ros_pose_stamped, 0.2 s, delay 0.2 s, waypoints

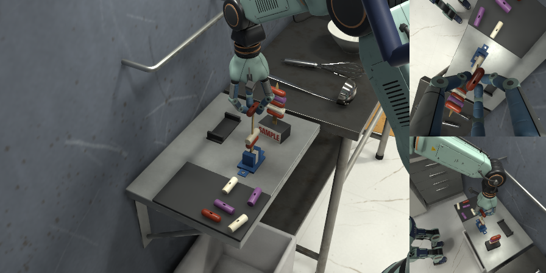R 489 -155 995, -8 -1 -100, 99 15 -8, 17, tips 0 -21 147, 11 8 145, -11 8 145. Base. Camera -53 632 1718, 50 -57 -65, -77 -64 -4
pose: {position: {x: 0.4895, y: -0.1547, z: 0.9948}, orientation: {x: -0.653, y: -0.756, z: 0.029, w: 0.029}}
gripper: {position: 0.0169}
thumb: {thumb_x: 0.0000, thumb_y: -0.0215, thumb_z: 0.1467}
index: {index_x: 0.0114, index_y: 0.0084, index_z: 0.1448}
middle: {middle_x: -0.0109, middle_y: 0.0083, middle_z: 0.1448}
base: {forward: 0.0000, left: 0.0000, turn_left: 0.000}

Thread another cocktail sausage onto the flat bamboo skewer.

pose: {position: {x: 0.4893, y: -0.1547, z: 0.9526}, orientation: {x: -0.657, y: -0.753, z: 0.033, w: 0.028}}
gripper: {position: 0.0019}
thumb: {thumb_x: 0.0000, thumb_y: -0.0156, thumb_z: 0.1437}
index: {index_x: 0.0097, index_y: 0.0042, index_z: 0.1432}
middle: {middle_x: -0.0085, middle_y: 0.0045, middle_z: 0.1436}
base: {forward: 0.0000, left: -0.0001, turn_left: 0.000}
